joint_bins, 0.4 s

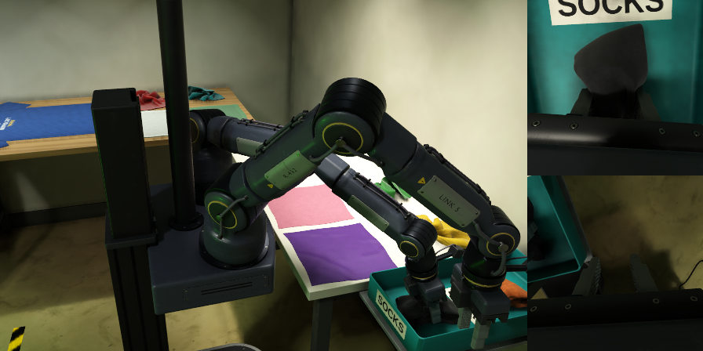R joints 45 31 13 89 -29 49 -9, 430 -501 932, 5 -1 -100, -17 -98 0, 40. L joints -53 103 -19 29 -7 52 50, 507 -302 790, 31 -4 -95, -14 -99 0, 44. Torso joints 565. Base. Camera -120 -1005 1568, 25 86 -44, 96 -28 1

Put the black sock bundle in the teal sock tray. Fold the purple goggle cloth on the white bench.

128 128 128 128 128 128 128 92 128 128 128 128 128 128 128 221 128 128 128 128
